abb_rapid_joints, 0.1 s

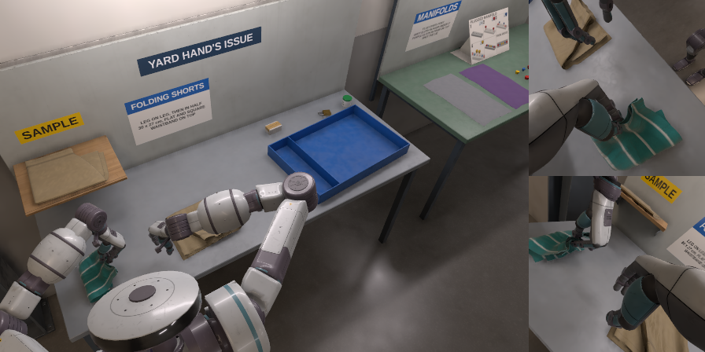R joints 131 59 -112 133 -130 61 -108, 613 -153 943, 1 0 -100, 97 25 1, 49, tips 21 23 153, 30 93 155, 6 93 155. L joints 98 29 -69 96 75 -97 -28, 701 67 904, 1 53 -85, 0 85 53, 0, tips 20 -49 153, 31 -64 155, 4 -59 154. Torso joints 417. Base. Camera -345 8 2328, 57 -38 -73, -53 -85 2
T_ROB_R: MoveAbsJ [131.3,59.1,-112.2,133.4,-129.7,61.1,-107.9], vmax, fine, tool0;
T_ROB_R: g_MoveTo 49.2;
T_ROB_R: Set_thumb [21.5,23.2,153.4];
T_ROB_R: Set_index [30.0,92.6,154.8];
T_ROB_R: Set_middle [5.8,93.0,154.7];
T_ROB_L: MoveAbsJ [98.2,29.2,-69.4,96.5,74.7,-97.0,-28.0], vmax, fine, tool0;
T_ROB_L: g_MoveTo 0.0;
T_ROB_L: Set_thumb [19.6,-49.1,153.3];
T_ROB_L: Set_index [30.9,-63.7,155.3];
T_ROB_L: Set_middle [3.5,-59.4,153.9];
Set_torso [416.6];
Set_base [0.0,0.0,0.0];

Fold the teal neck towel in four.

T_ROB_R: g_MoveTo 49.5;
T_ROB_R: Set_thumb [21.8,22.9,153.4];
T_ROB_R: Set_middle [5.8,92.9,154.6];
T_ROB_L: MoveAbsJ [98.2,31.4,-67.4,97.3,77.0,-97.0,-29.4], vmax, fine, tool0;
T_ROB_L: Set_thumb [25.4,-83.2,138.0];
T_ROB_L: Set_index [28.2,-39.7,144.4];
T_ROB_L: Set_middle [6.5,-50.3,149.0];
